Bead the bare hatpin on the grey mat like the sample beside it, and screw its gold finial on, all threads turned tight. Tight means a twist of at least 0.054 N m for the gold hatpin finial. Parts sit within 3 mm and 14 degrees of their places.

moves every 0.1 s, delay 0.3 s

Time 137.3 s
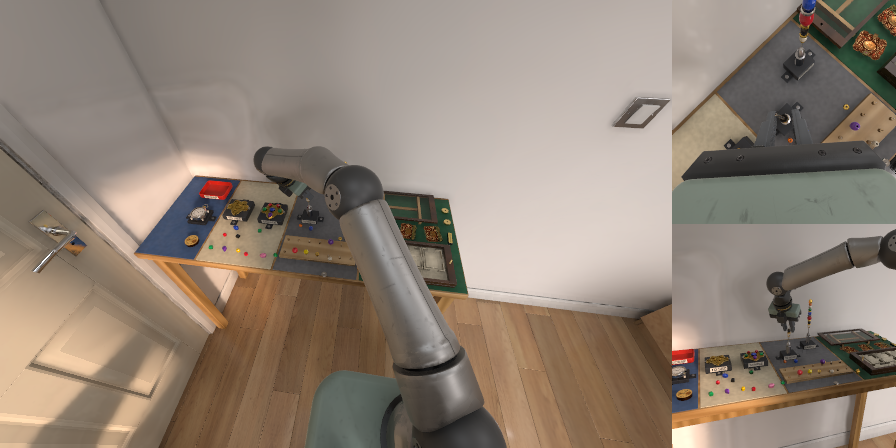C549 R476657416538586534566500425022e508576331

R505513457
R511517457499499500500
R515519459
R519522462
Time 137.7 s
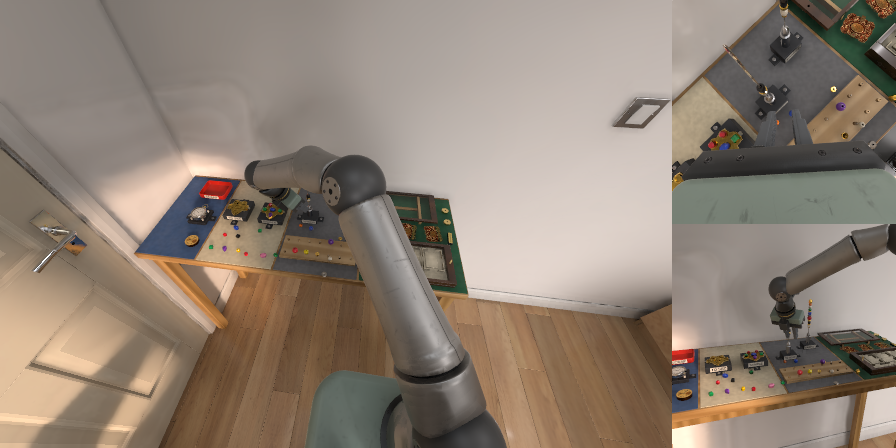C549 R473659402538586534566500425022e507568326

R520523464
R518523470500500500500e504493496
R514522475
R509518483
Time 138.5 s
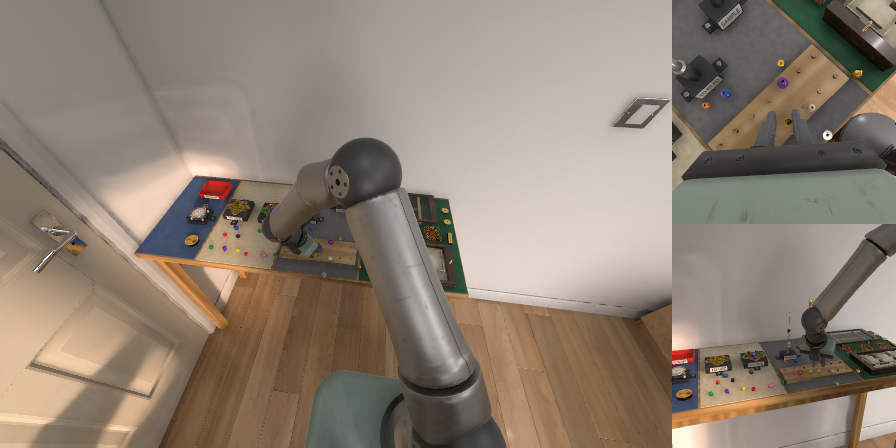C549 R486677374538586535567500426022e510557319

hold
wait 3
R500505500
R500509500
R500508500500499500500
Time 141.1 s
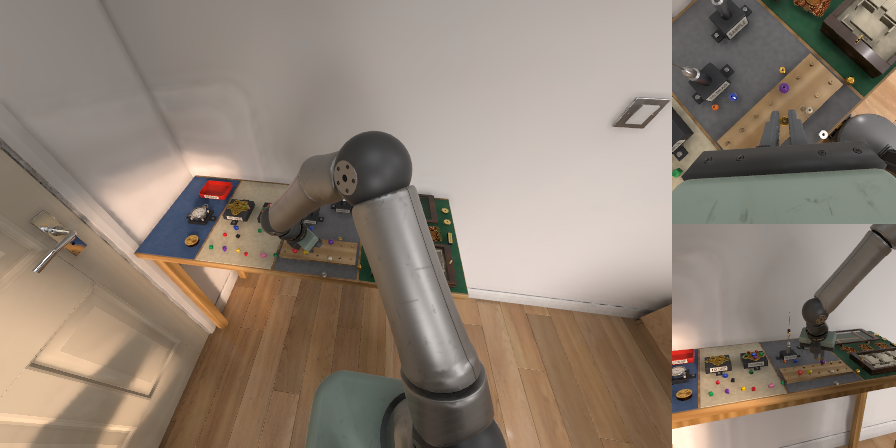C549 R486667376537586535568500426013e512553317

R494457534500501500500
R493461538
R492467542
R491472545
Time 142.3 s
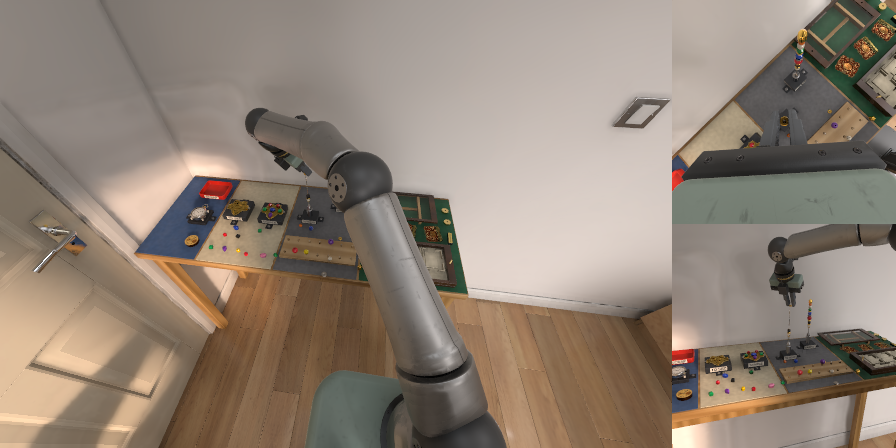C549 R477631418538586534567500425013e510567326

R500502500500501500500
R500505500
R500507500
R500508500
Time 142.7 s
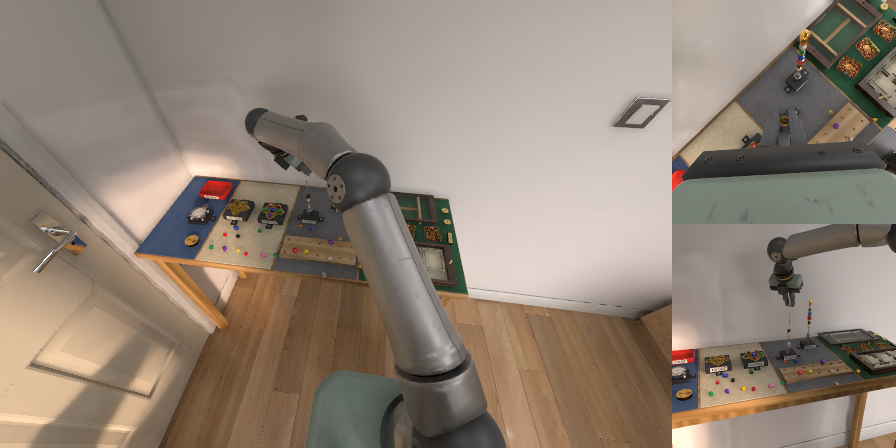C549 R477631418538586534567500425013e509568327

R500511500
R500517500
R500524500
R500530500
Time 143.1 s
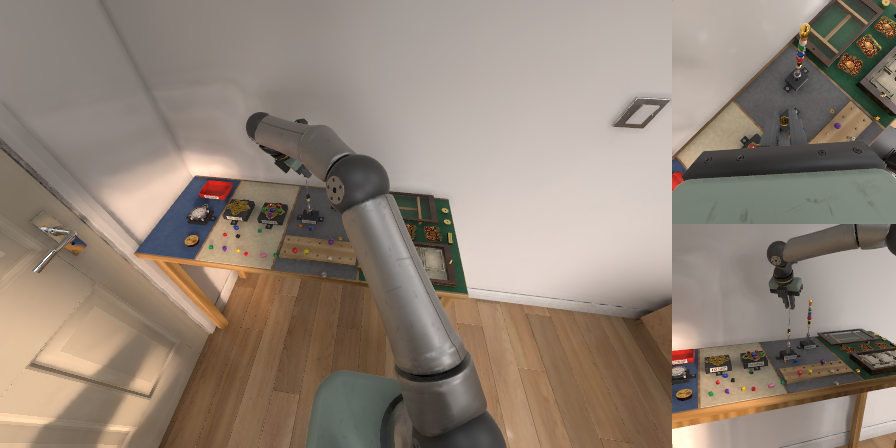C549 R477634418538586534566500425013e509569327

R500532500
R500528500
R500521500e502509505
R500514500500500500514
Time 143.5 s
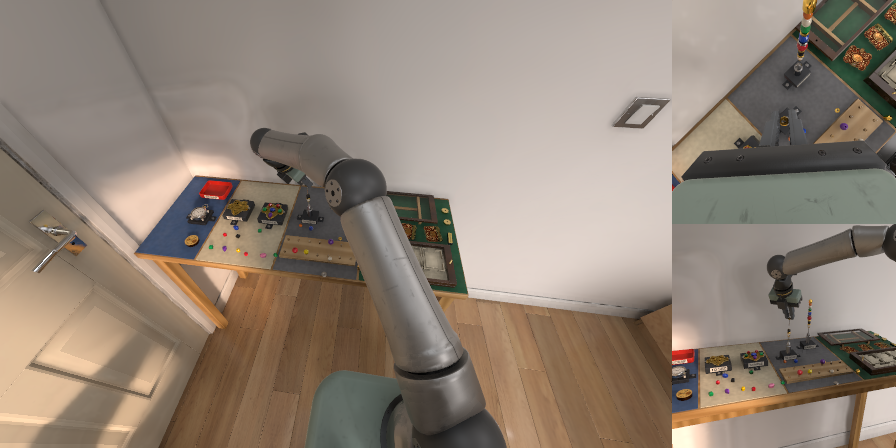C549 R477646418538586534566500425013e508572329

R500506500
hold
hold
hold
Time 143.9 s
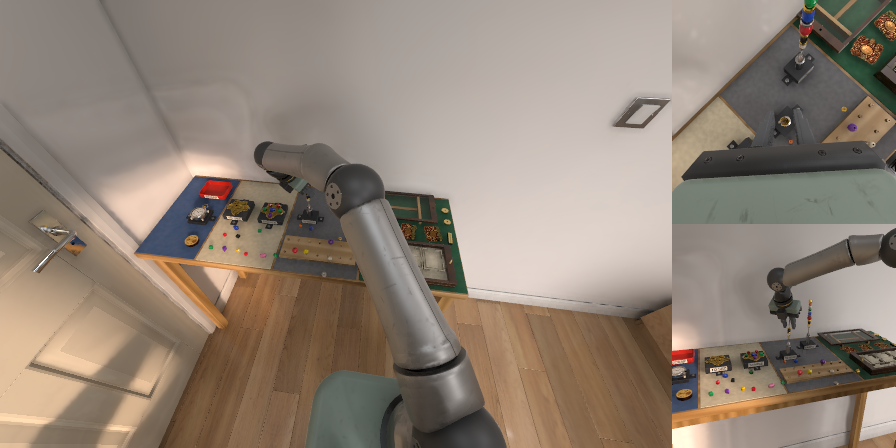C549 R477654418538586534566500425027e508575331

R500500500
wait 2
R495499494
R488499486
R483501475
R481504466500501500500
R484510458500503500500
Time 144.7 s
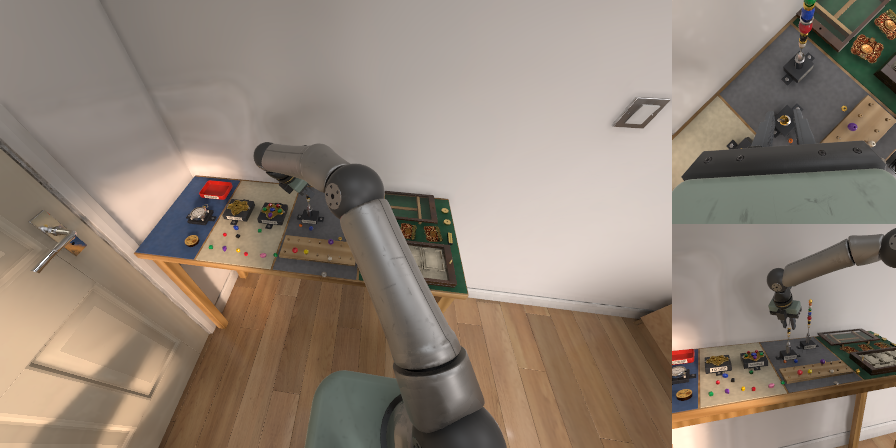C549 R476654417538586534566500425027e508575330

R488516453500503500500
R494521452499504500500
R498524454499504500500
R500527460500503500500
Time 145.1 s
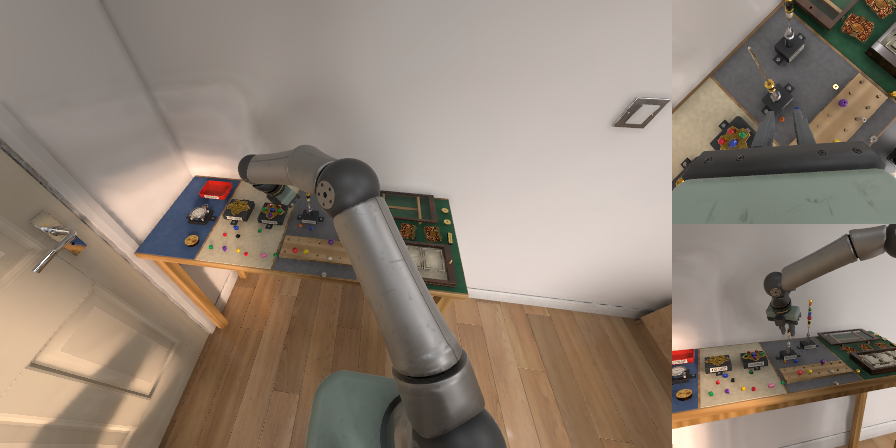C549 R469655405538586534565500424027e505568325

R501526467500502500500
R500522477
R499516487499501500500
R500508494
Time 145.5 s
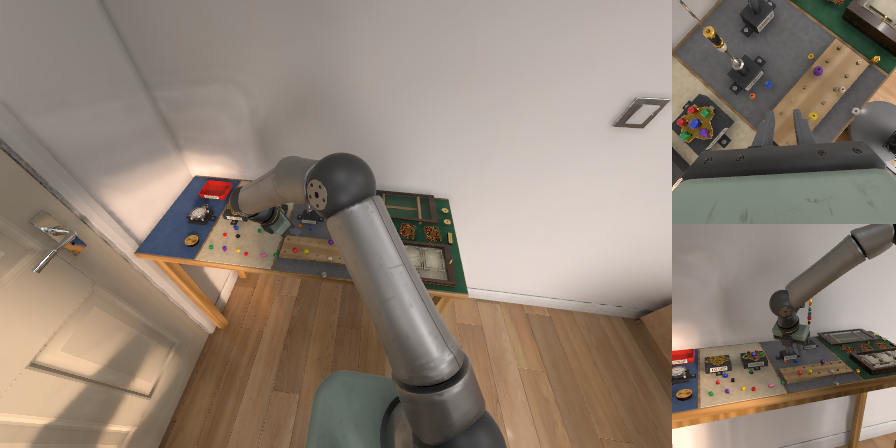C549 R467666383540586531561501421027e502563320

hold
hold
hold
hold
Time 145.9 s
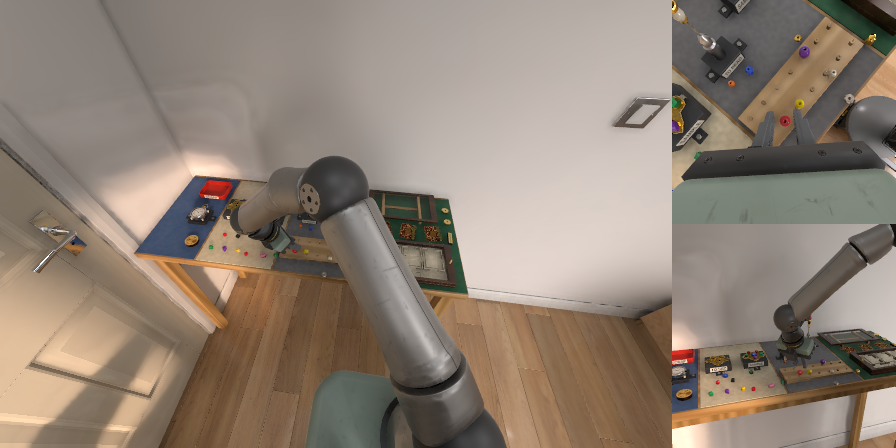C549 R467674376541586530560500420027e500564319

R499505500
R499510500
R500513500
R500513500e499508505
R500510500e500507505
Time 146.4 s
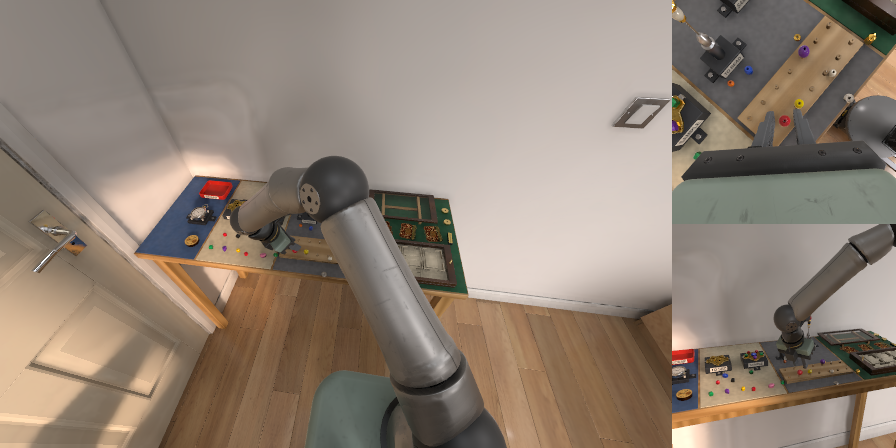C549 R467674376541586530560500420027e500564320

R500506500
R500503500
hold
hold
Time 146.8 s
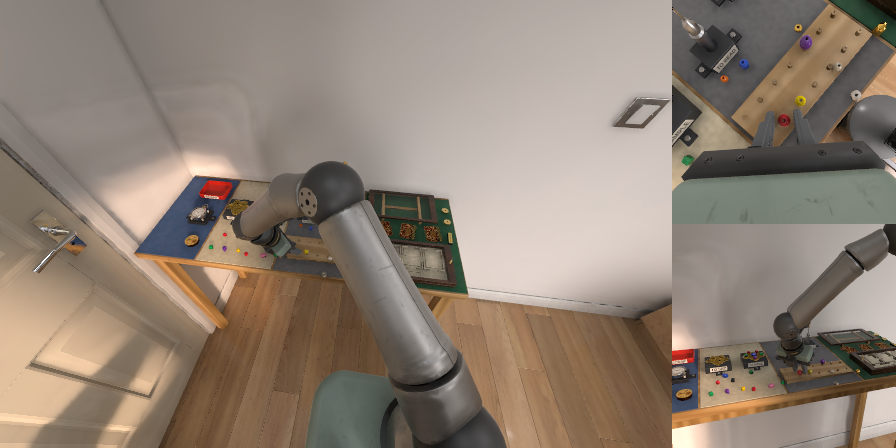C549 R467679376541586530560500420027e499568321

R500500500500500500488
hold
hold
hold
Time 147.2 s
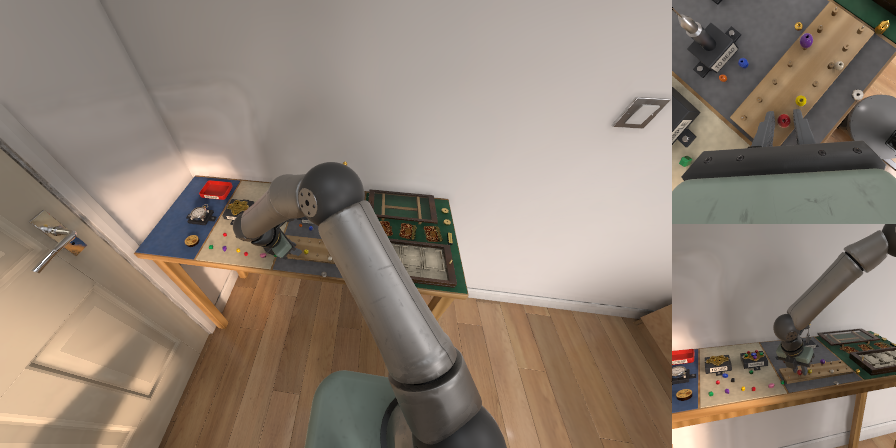C549 R467680376541586530560500420027e499568322

R500500500500500500496
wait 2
R500494500
R500486500
R500473502
R501463506500499500500
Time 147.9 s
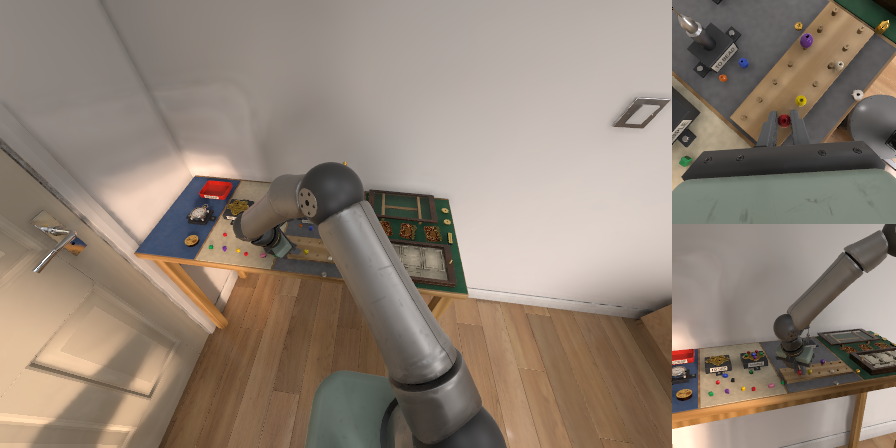C549 R467680376541586530560500420018e499568322

R503455511500498500500
R504451516
R505451522500498500500
R507453526
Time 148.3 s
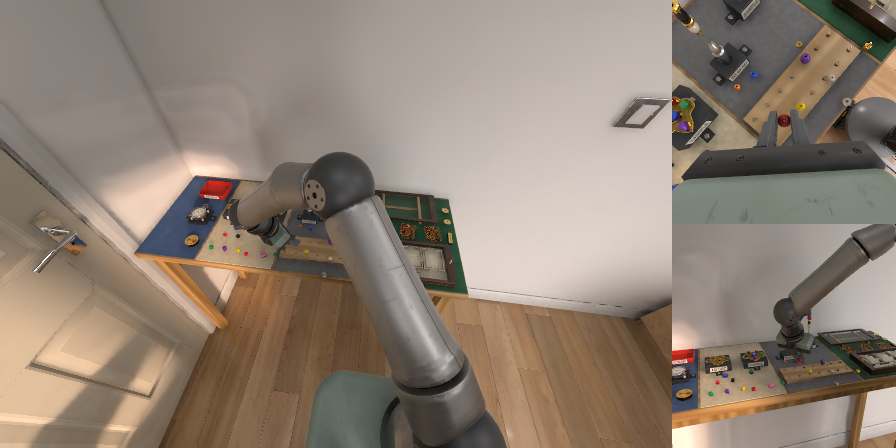C549 R468667378540586531561500420018e502562319

R508456531500498500500
R508461535500497500500
R509466541
R510471544501498500500
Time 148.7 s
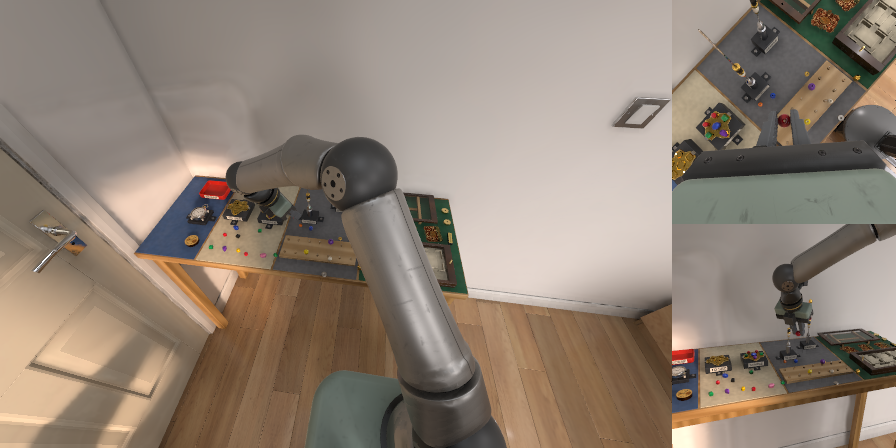C549 R470645388539586532562500422018e508555316

R510481544
R510490540500498499500
R507498530
R505501519
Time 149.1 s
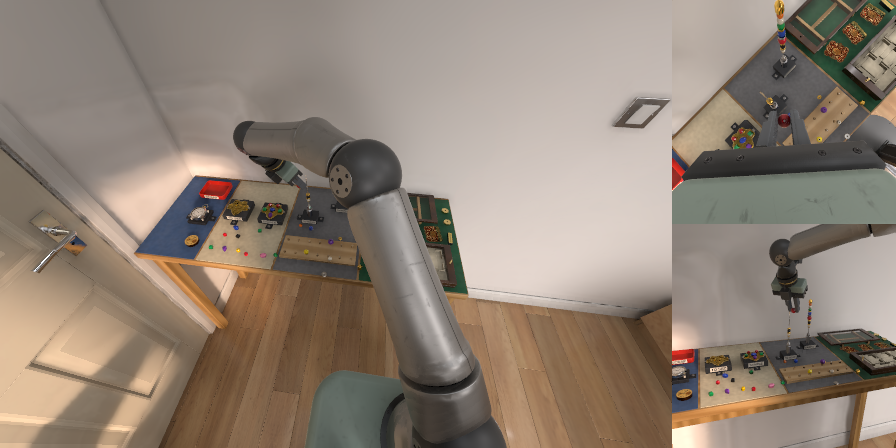C549 R474631406538586533565500424018e510558320

R502501509
hold
hold
R500500500
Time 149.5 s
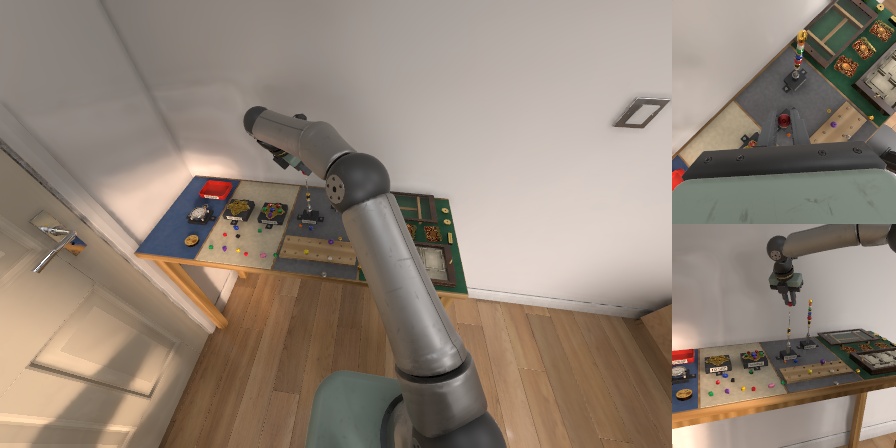C549 R477630417538586533566499425018e509567326

hold
R500502500
R500505500
R500507500
R500508500
R500511500
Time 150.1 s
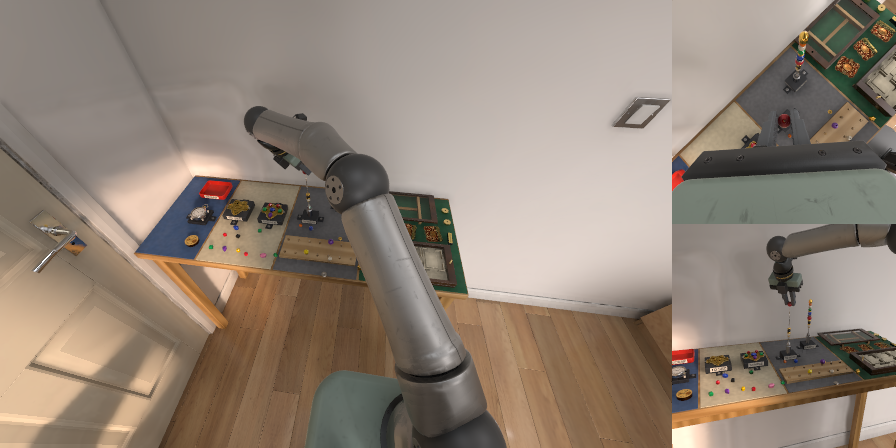C549 R477630418538586533566499425018e509568327

R500516500
R500523500
R500529500
R500530500
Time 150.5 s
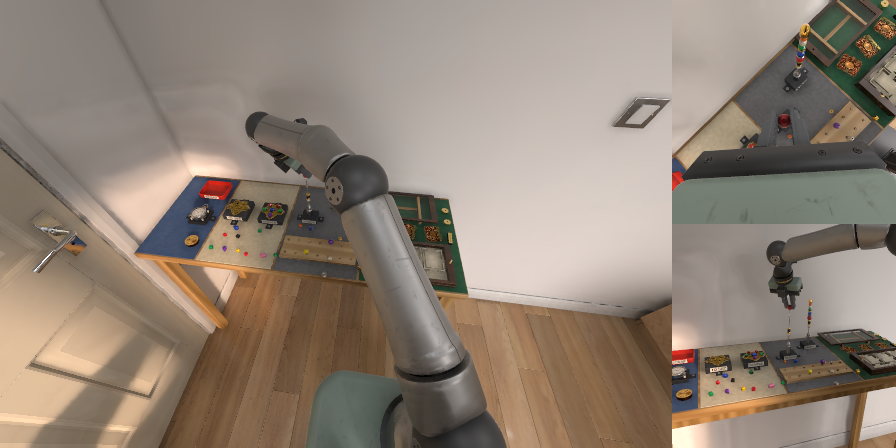C549 R477634418538586533566499425018e509569327

R500527500e502510506
R500519500
R500513500500500501510
R499506500500500501508
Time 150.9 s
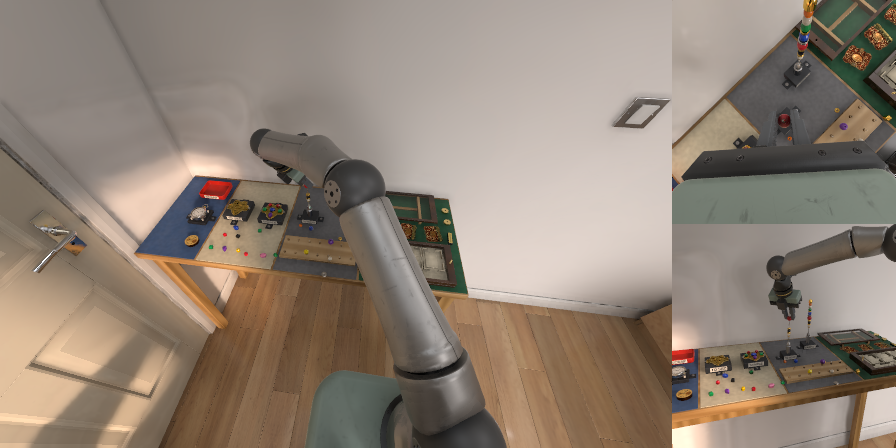C549 R477646418539586533566499425018e508572329

R500502500500500500500
hold
hold
hold
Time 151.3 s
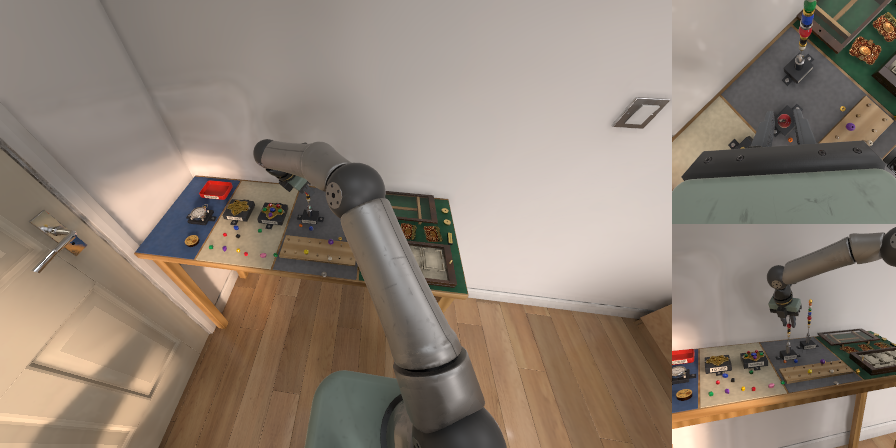C549 R477652418538586533566500425026e509575331

R495499494
R490499486
R489502473
R493508463
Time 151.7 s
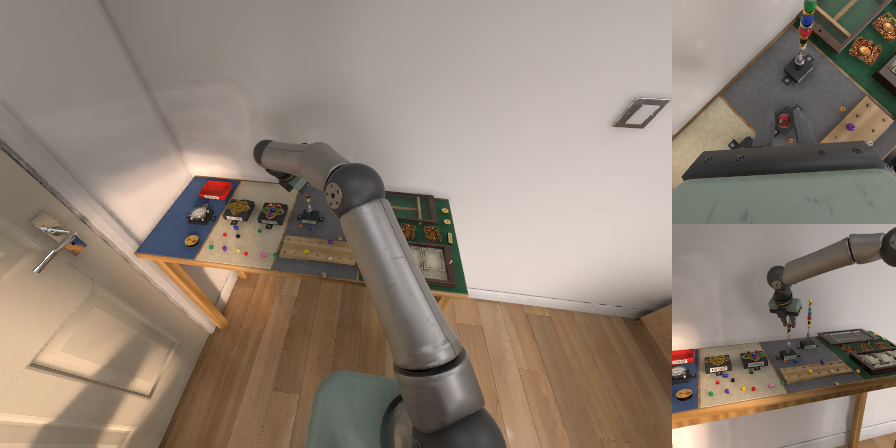C549 R477652418538586533566500425026e508575330

R503514457
R512519455500499500500
R517520455
R518521455
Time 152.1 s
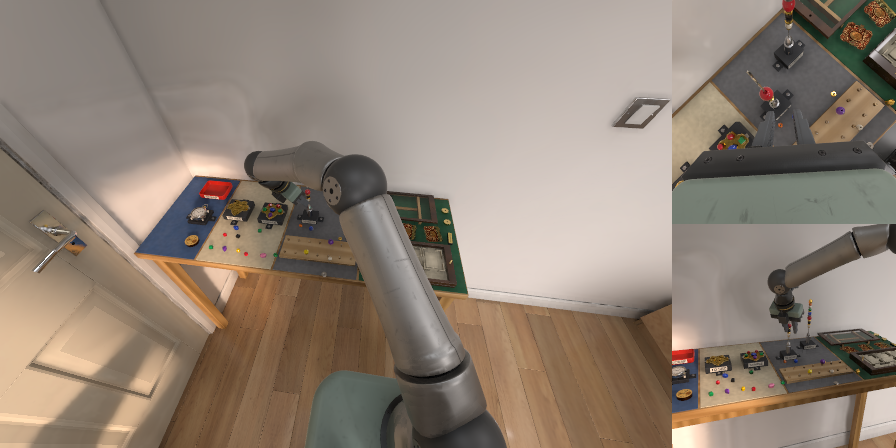C549 R473654405538586534566500425026e508568326

R519523456
R519523456
R518523456
R518524458
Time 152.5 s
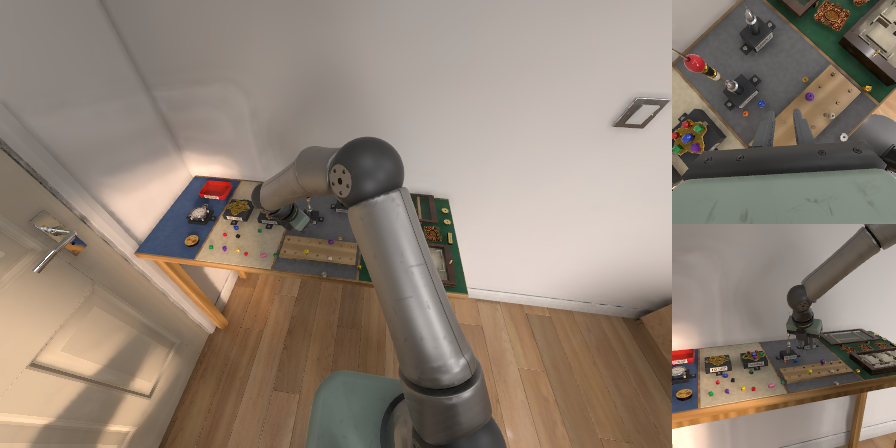C549 R481664385538586535567500426026e511556319

R516525462499499500500e497497495
R513524467e496501498
R509519476500500500500e494503500
R505514485
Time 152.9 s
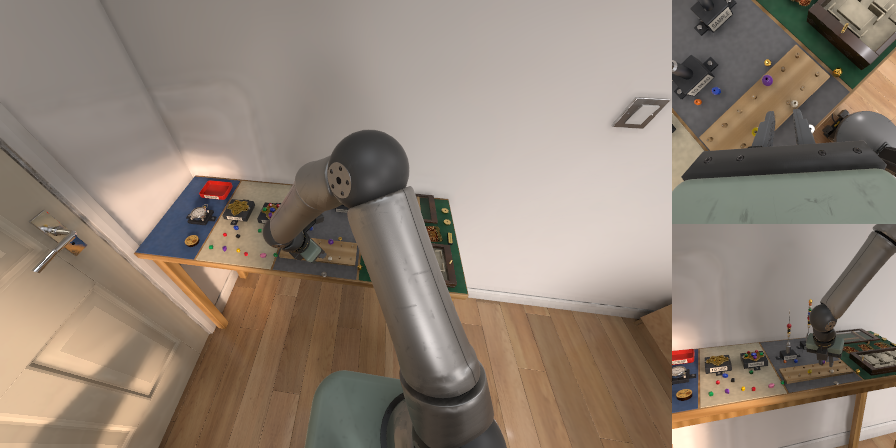C549 R489674366537586534567500426026e510551314

hold
R500502498
R500500500
hold
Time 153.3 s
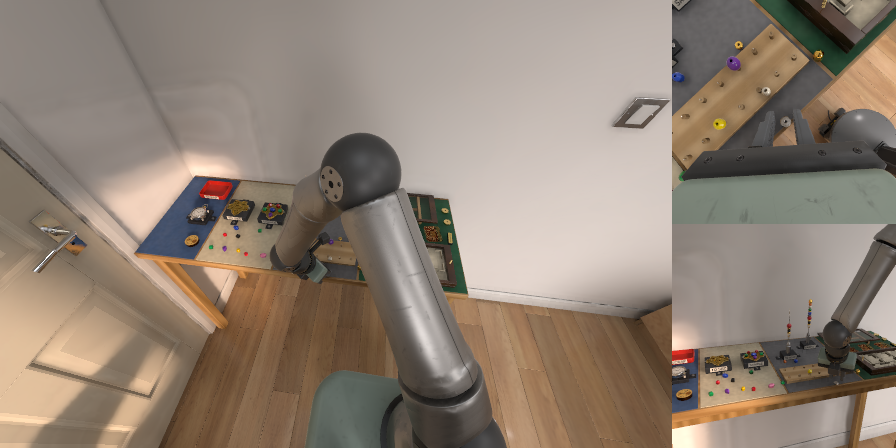C549 R492682357537586535568500426026e508552313

hold
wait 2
R500505500
R500509501
R499508501
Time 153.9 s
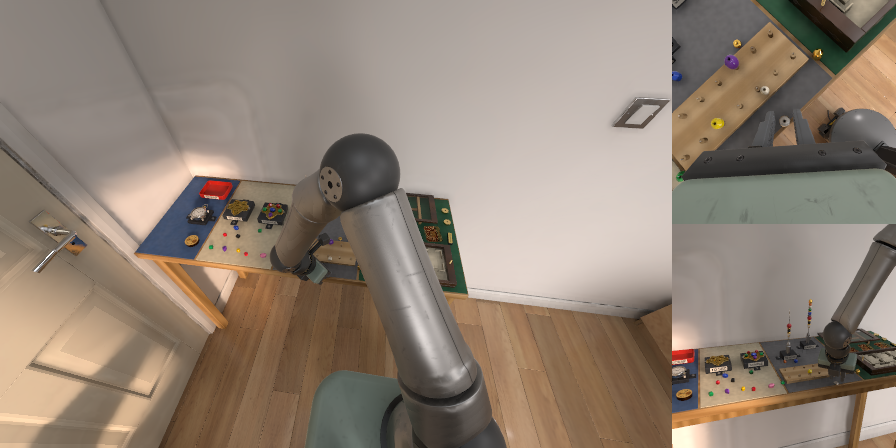C549 R492682357537586535568500426026e508552314

R500505500
hold
R500501500
R500500500500500500487
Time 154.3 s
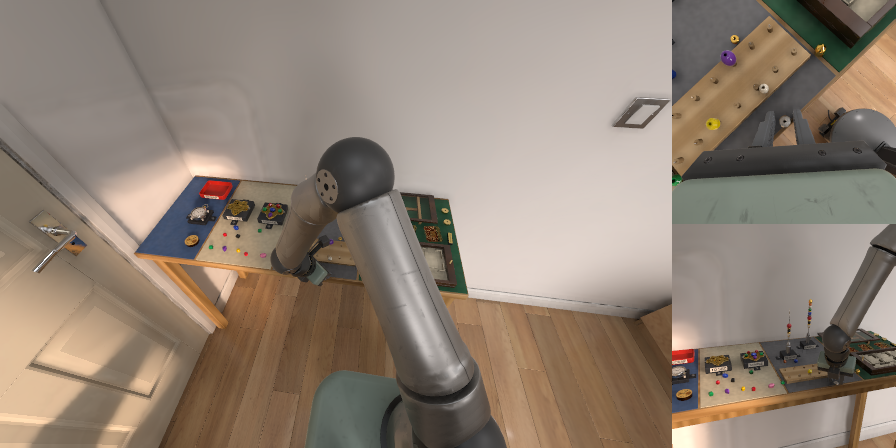C549 R492685357537586534568500426026e506554315

hold
hold
hold
hold
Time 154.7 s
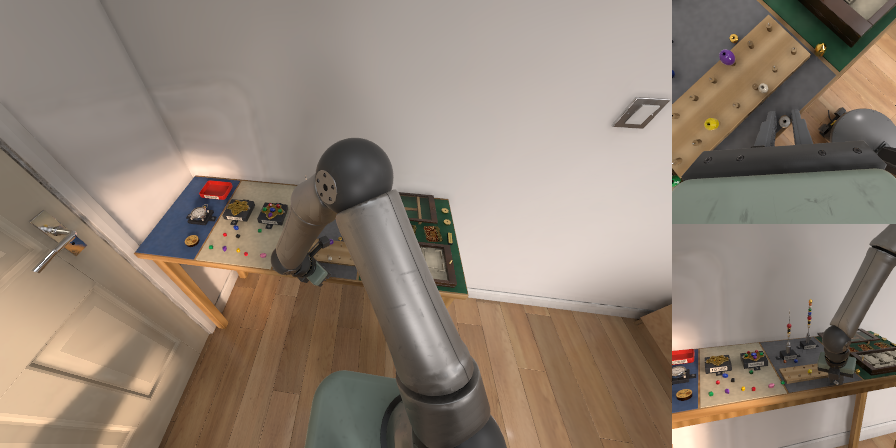C549 R492685357537586535568500426017e506554315

R500500500500500500495
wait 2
R500495500
R499487501
R499476503
R499466506
R498458511
